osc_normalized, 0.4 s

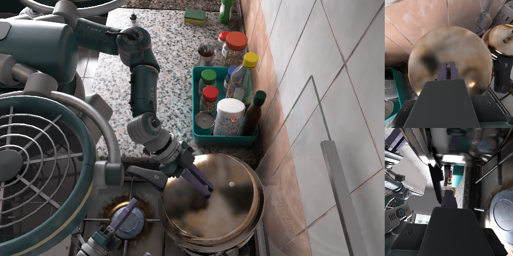R 242 -135 139, 59 81 9, 5 7 -100, 0. L 437 -142 282, 64 -30 -71, -43 -90 0, 8. Camera 364 -442 1016, 5 54 -84, 100 -1 5

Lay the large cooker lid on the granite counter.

[0.000, 0.000, 0.000, 0.000, 0.000, 0.000, 0.99, -0.212, 0.099, 0.246, -0.062, -0.136, -0.006, 1.00]
